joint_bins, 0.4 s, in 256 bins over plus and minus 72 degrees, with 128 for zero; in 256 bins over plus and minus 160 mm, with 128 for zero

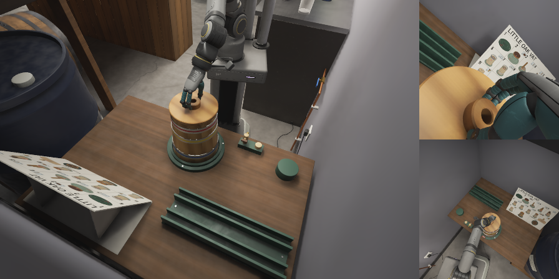R joints 39 20 38 101 130 -39 -121, 551 -95 1042, -1 -3 -100, 85 -53 1, 40, tips 12 11 104, 20 63 105, 5 64 106. Torso joints 575. Base. Camera 1113 24 1557, -62 -7 -78, -13 99 2

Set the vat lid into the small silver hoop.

128 129 128 128 127 128 129 79 128 128 128 128 128 128 128 128 128 128 128 128 128
